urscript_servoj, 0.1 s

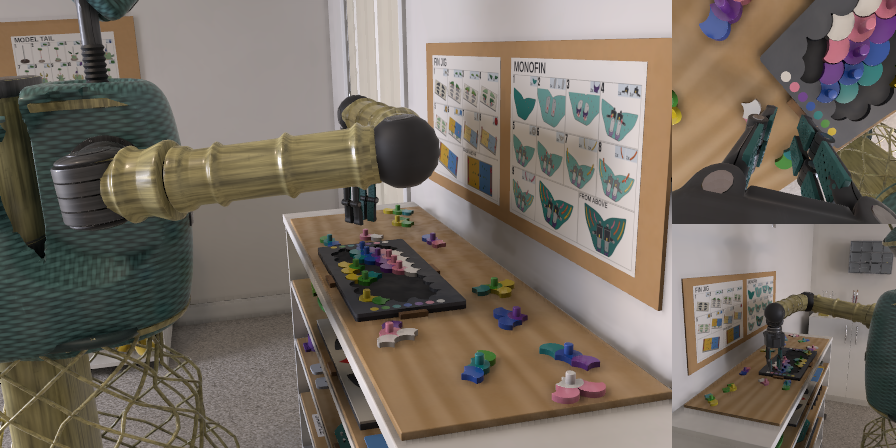R joints 95 19 91 113 -84 -91 -31, 574 119 87, -1 -1 -100, -82 -57 1, 30. Torso joints 532. Base. Camera 329 -1420 479, 12 96 -26, 99 -13 -5
servoj([1.6626, 0.3396, 1.5946, 1.9720, -1.4596, -1.5942, -0.5426])
rq_move(187)
set_torso([0.532])
set_base([0.000, 0.000, 0.0000])

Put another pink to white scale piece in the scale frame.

servoj([1.6559, 0.2437, 1.5765, 1.8840, -1.4812, -1.5743, -0.3185])
set_torso([0.534])
set_base([0.000, 0.000, 0.0003])
